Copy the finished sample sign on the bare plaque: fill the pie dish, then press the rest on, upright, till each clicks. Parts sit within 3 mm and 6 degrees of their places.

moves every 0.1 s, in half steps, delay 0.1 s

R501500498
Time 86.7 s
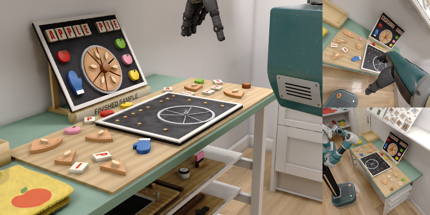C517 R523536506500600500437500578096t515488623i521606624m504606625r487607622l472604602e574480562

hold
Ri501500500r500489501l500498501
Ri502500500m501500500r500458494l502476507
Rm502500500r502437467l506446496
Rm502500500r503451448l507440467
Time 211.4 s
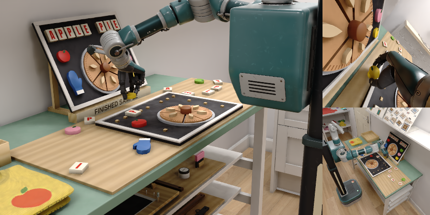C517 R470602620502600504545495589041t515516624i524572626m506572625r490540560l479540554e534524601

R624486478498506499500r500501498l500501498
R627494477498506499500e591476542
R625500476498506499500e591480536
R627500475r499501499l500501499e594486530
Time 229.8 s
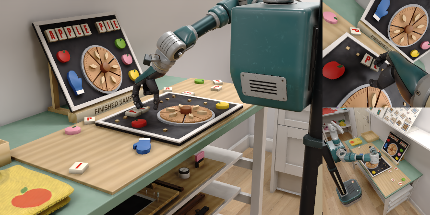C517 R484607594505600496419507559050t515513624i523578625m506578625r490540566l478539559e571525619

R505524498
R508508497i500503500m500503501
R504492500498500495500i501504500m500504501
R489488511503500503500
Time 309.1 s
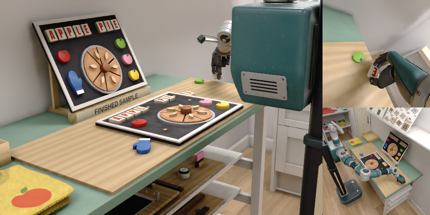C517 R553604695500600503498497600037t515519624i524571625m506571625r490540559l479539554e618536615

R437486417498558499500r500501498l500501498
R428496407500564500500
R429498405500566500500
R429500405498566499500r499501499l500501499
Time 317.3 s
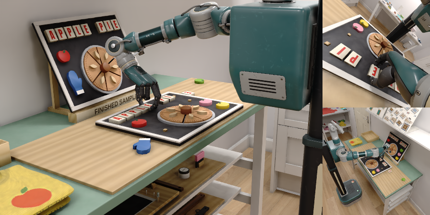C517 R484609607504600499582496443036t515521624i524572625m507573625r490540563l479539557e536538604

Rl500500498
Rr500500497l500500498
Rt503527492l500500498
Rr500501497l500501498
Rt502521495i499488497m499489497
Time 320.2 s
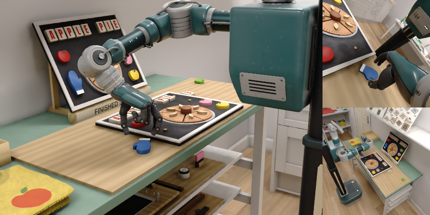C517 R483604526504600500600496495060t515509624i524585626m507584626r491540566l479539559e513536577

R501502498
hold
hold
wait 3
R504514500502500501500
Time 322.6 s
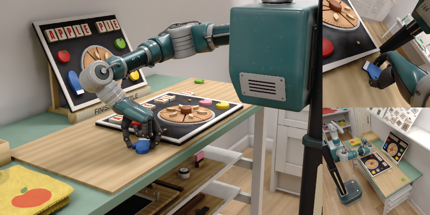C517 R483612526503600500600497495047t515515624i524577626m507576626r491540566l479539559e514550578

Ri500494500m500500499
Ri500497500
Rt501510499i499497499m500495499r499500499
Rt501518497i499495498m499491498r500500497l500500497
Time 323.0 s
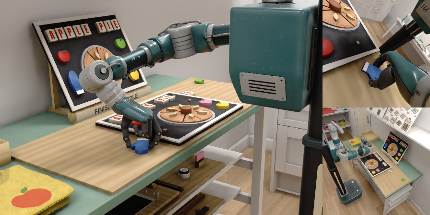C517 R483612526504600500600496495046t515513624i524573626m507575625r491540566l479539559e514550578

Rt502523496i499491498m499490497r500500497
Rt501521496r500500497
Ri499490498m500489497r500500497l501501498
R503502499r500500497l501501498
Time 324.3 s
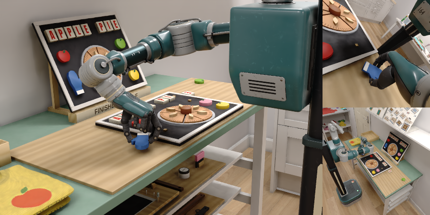C517 R484607526504600500600496491042t515516624i524572625m506573625r490541556l478542551e515546581

R515482521500554500500r500502499e534482553
R520490526500564500500
R521494528500568500500
R519498527498568499500
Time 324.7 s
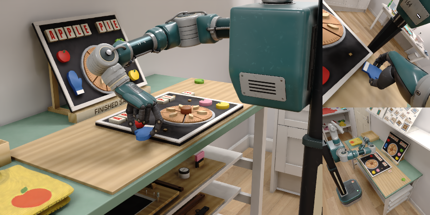C517 R487604531503600500589497454042t515516624i524572625m506573625r490543556l478542551e524543593

R519500527498568499500e571520564
R520500526500568500500
R520500526500568500500
R518498525500566500500
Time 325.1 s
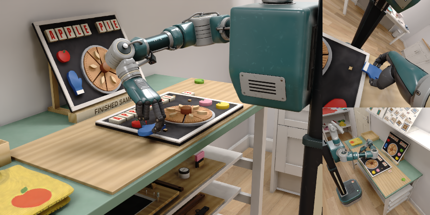C517 R491604537502600498556497417042t515516624i524572625m506573625r490543556l478542551e539546606

R520498526498566499500
R520500526498566499500
R520500526500568500500
R518500525500568500500
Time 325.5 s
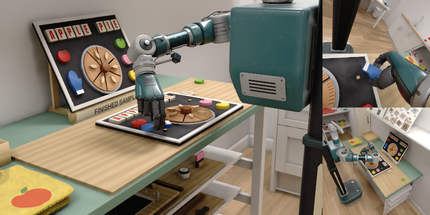C517 R494604543501600496512496401042t515516624i524572625m506573625r490543556l478542551e556545615

R518498525500566500500
R520500526500566500500
R520500526500568500500
R518504520498558499500
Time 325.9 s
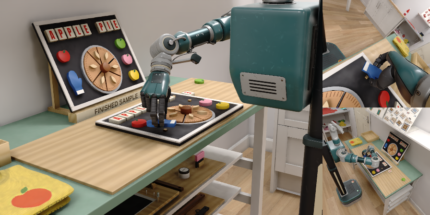C517 R498604549499600496464496407042t515516624i524572625m506573625r490543556l478542551e573541620

R511510511498538499500
R505512504500520500500
R502510501502510501500
hold
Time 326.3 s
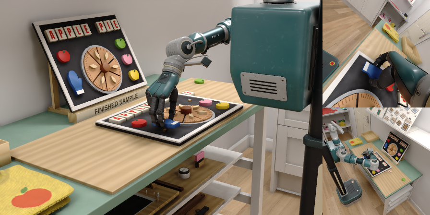C517 R500606552499600496442496418042t515516624i524572625m506573625r490543556l478542551e579541621

R501502498
hold
hold
hold
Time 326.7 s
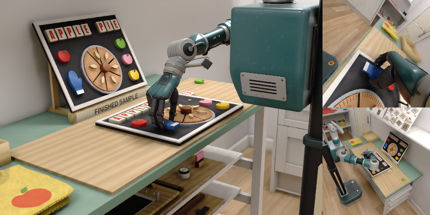C517 R500606552498600496442496419042t515516624i524572625m506573625r490543556l478542551e579541621

hold
R502504496
R502510494499502502500
R500512494
R502508496
R499506497502500501500
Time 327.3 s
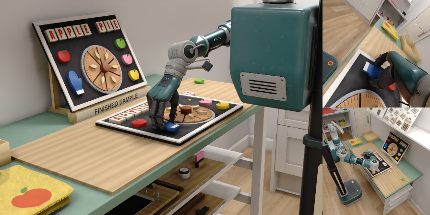C517 R500608551497600496441495419042t515516624i524572625m506573625r490543556l478542551e579542620

R501508498t500521496
R502510496
R502512496
R499508497
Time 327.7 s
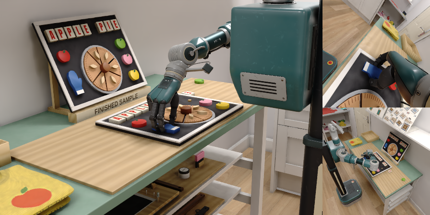C517 R500610551497600496441495419042t514516624i524572625m506573625r490543556l478542551e579543620

hold
hold
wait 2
R501502498501500498500t501511499i500496500m500494499
R501500498502500496500t500501500i500500501m500499500
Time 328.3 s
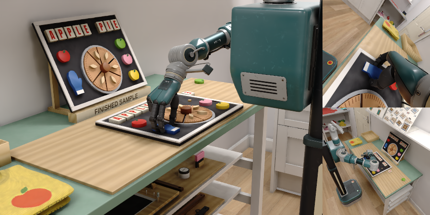C517 R500610551497600497441496419042t514516624i524572625m506573625r490543556l478542551e579543620

Rt500499500i500501500m500501500
R502500501t500499500i500501500m500501500
R504498502t500498500i500502499m500502500
R503494499t500497500i500503500m500502500
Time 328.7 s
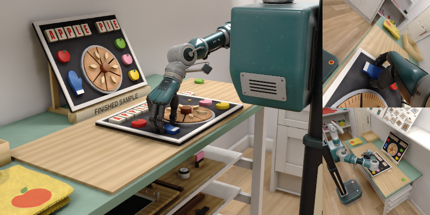C517 R500610552498600497441497419046t514514624i524574626m506575625r490543556l478542551e578543620

R501488498t500495500i500508500m500508500r500498504l500498502e502490501
R503482499t501498500i500508500l500499502e504482502
R508480506506500496500i500505500m500504500r500498507l501498505e507480503
R514480514509500493500i500501500l500500504
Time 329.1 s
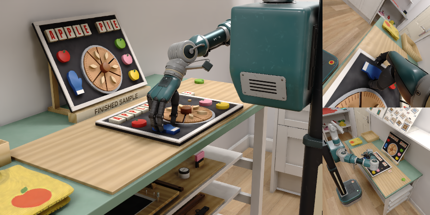C517 R501607553499600498441498419058t515510624i524583625m507583625r490541560l478540554e579540621

R519488521513500490500r500500504l500500502
R522496524515500489500r500500502l500500502
R516508518r500500502
R506516507
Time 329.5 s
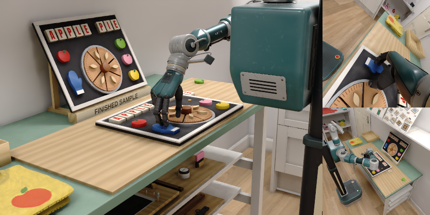C517 R505606558505600507441509420057t515511624i524583625m507583625r490541565l478540558e581537621

R501524498r500500501l500500501
R501530498
R502530501l501500501
R504526502m500503501
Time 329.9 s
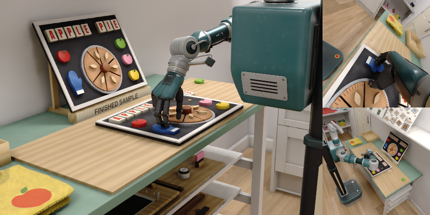C517 R505607558503600505441506420055t515511624i524580625m507580625r490541566l478540559e581539621

R504508502i499503501
R503492499i499504501m500504501l500499501
R489488485497500501500m500504501
R478490469490500509500m500502500
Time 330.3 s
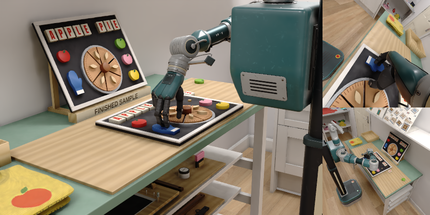C517 R505606558505600505441507420058t515511624i523584626m506583625r490541566l479539559e581538621

R479504467489500511500i500499500m500499500
R487516475492500508500
R493526486494500504500
R496526494e494510498
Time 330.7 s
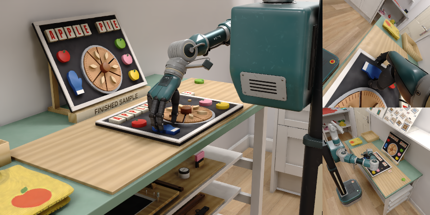C517 R500609552499600497441497419058t515511624i523583626m506583626r490541566l479539560e579542620

R499518497
hold
hold
hold
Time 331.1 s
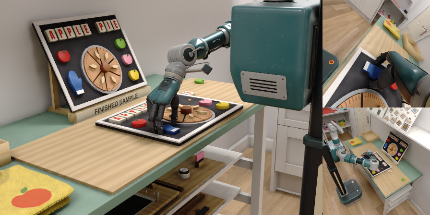C517 R500610552499600497441497419058t515510624i523583626m506583626r490541566l479539560e578542620

R503502499t500506501i500495500m500495500
R503500499
R502498496t499505500i500495500m500495500
Ri500495500m500494500
R500500496t500504500i501495500m500494500
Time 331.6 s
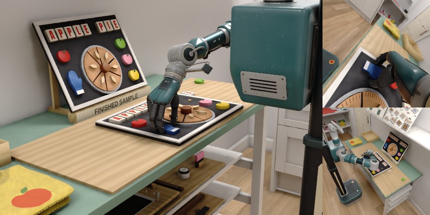C517 R500610552499600497441497419048t515514625i523578626m506578626r490541566l479539560e578542620

Rt500504500i501494500m500499500
Rt501500500i500499500m500499500
Rt501510498i499495499m500493498r500500499l500500499
R501498498t501521496i498489498m499488496r500500497l501500497
R501496498t502528493i498485497m499484495
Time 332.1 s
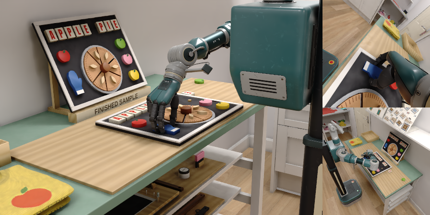C517 R500610552499600497441497419042t515518624i524574626m506575626r490540564l479539559e578542620

R501494498r500500497l501501497
R501492498t502528493i499484496m500483495r500500497l501501497
hold
Rt501528493r500500497l500500498
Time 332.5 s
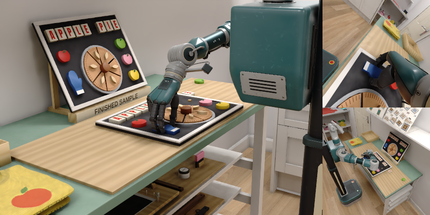C517 R500610552499600497441497419041t516518624i524574626m506575626r490540561l479540555e578542620

hold
Rr500501497l500500498
Rt501521495i499488497m500487496
Rt500507499i500496499m500496499r500500501l501500500
R501496498t500499500i500501500m500501500l500500501
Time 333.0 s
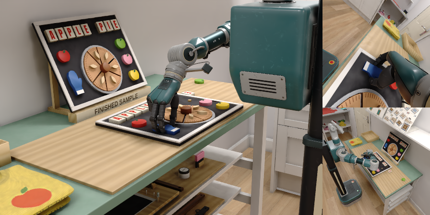C517 R500610552499600497441497419042t516518624i524574625m507575626r491541558l479540553e579542620

R501498498t500499500i500501500m500501500
Rt500498500i500501500m500501500
Rt500498500i500502500m500502500
R501494498t500495500i499505500m500505499r500500501l500500501
R501466498i499506500m500505499r500500503l500500503
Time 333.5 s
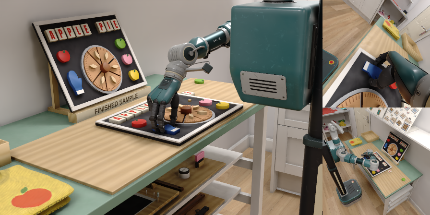C517 R500610552499600497441497419048t516515624i524577626m507578626r491541559l479540554e579542620

R501436498i500504500r500500504l500500503
R500426496t499499500i500501500m500501500r500500504l500500503
R500434494
R500460496r499500502l500500502
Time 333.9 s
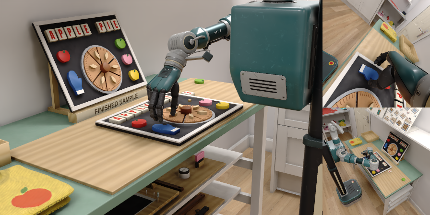C517 R500598552498600497441497419056t515511624i524582626m507583625r491540564l478540557e580537621

hold
Rm500499500r500500501
Rr500500501
Rl501499501
hold
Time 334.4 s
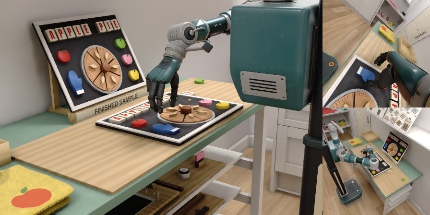C517 R500594552499600497441497419056t515511624i524582626m507582625r490540566l479539560e580536621

B500498500
B500492500
B500483500
B500474500
B499465500
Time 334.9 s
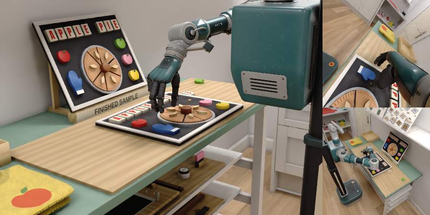C517 R502594555499600497441497419056t515511624i524582626m507582625r490540566l479539560e584536626

B499458500
B499453500
R501498498 B499450499
B499448499
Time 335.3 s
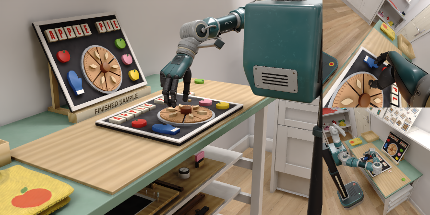C517 R513594570499600497441497419056t515511624i524582626m507582625r490540566l479539560e595536641

B499447500
B499448500
B499452500
B500457500
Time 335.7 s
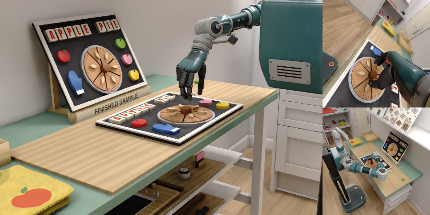C517 R526594587499600497441497420056t515511624i524582626m507582625r490540566l479539560e608536658

B500463500
B500469500
B499478499
B500487500
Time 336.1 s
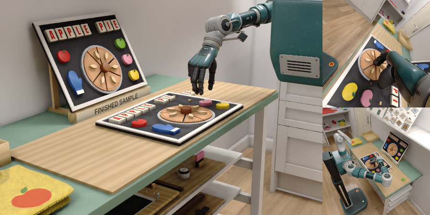C517 R535594599499600497441497420056t515511624i524582626m507582625r490540566l479539560e615536669

hold
hold
hold
hold
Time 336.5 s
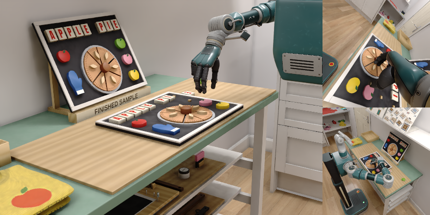C517 R536594600499600497441497419056t515511624i524582626m507582625r490540566l479539560e616536669

hold
hold
hold
hold
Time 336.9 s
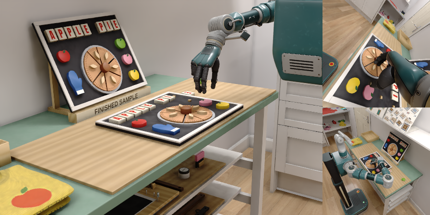C517 R536594601499600497441497420056t515511624i524582626m507582625r490540566l479539560e616536669

R502500527500508500500
R503500560500518500500
R504500595500528500500
R503498616502532501500
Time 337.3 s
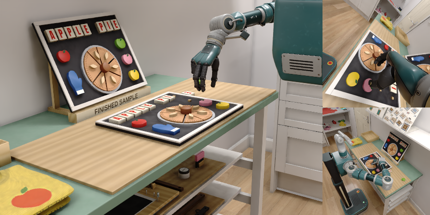C517 R536594612498600497432496427056t515511624i524582626m507582625r490540566l479539560e625536670

R505498628502536501500
R504500630500536500500
R502500629501538498500
R502498629501538498500
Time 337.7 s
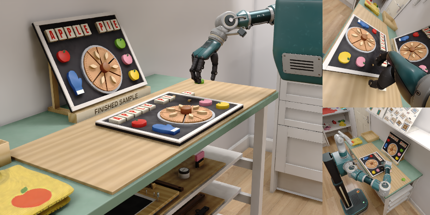C517 R537594639498600497415496447056t515511624i524582626m507582625r490540566l479539560e638537668

R505498628502536501500e530492495
R505500628502536501500
R505498628502538501500
R505500628503538499500
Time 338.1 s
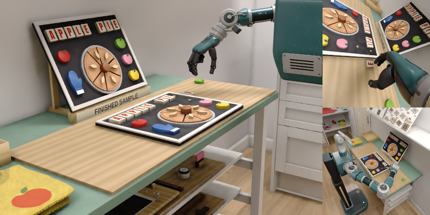C517 R537594666497600498404497471056t515511624i524582626m507582625r490540566l479539560e642536667

R504500630503536499500
R503502627502536501500
R503516623502536501500
R503534612502532501500
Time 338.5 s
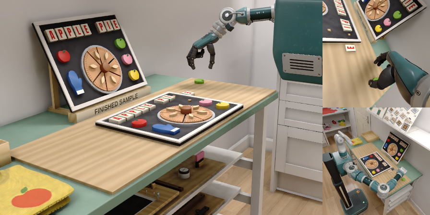C517 R538596694497600499400497496056t515511624i524582626m507582625r490540566l479539560e640537668

R501546574502522501500
R501544533
R500530506503504499500
R500514500
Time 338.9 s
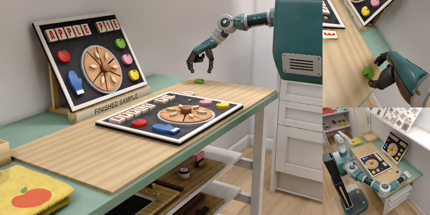C517 R538604704497600500400497507056t515511624i524582626m507582625r490540566l479539560e637539668

R499504497
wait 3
R500498496
hold
hold
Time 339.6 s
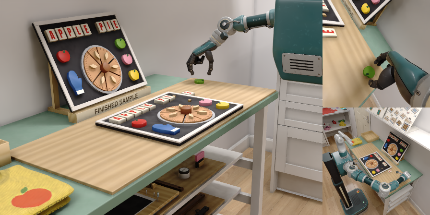C517 R538605704497600500400497507056t515511624i524582626m507582625r490540566l479539560e636540668

hold
hold
hold
R500496496
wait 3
R496514494t500503500i500499500m500498500
R490526492t501512499i500494500m499494499r500500498l500501498
